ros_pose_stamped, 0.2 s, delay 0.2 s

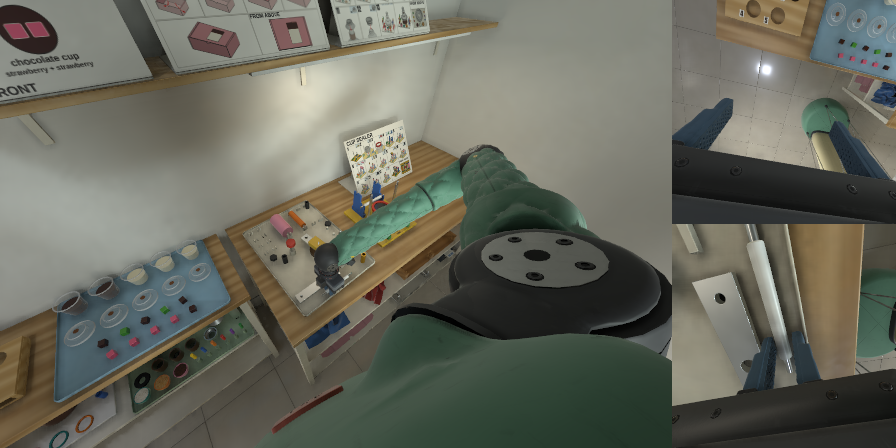R 469 -287 17, 0 0 -100, -100 -5 0, 20. L 625 636 594, 0 0 -100, 0 -100 0, 110. Base. Head -38 47. Camera 123 -47 830, 54 -42 -73, -61 -79 0
right_pose: {position: {x: 0.4694, y: -0.2873, z: 0.0171}, orientation: {x: 0.723, y: -0.691, z: 0.001, w: 0.001}}
right_gripper: {position: 0.0200}
left_pose: {position: {x: 0.6245, y: 0.6356, z: 0.5936}, orientation: {x: 1.000, y: 0.000, z: 0.000, w: 0.001}}
left_gripper: {position: 0.1100}
base: {forward: 0.0000, left: 0.0000, turn_left: 0.000}
head: {pan: -0.656, tilt: 0.819}

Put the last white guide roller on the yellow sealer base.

right_pose: {position: {x: 0.4699, y: -0.2870, z: 0.0171}, orientation: {x: 0.723, y: -0.691, z: 0.000, w: 0.002}}
right_gripper: {position: 0.0000}
left_pose: {position: {x: 0.6253, y: 0.6357, z: 0.5932}, orientation: {x: 1.000, y: 0.000, z: -0.001, w: 0.000}}
head: {pan: -0.654, tilt: 0.818}
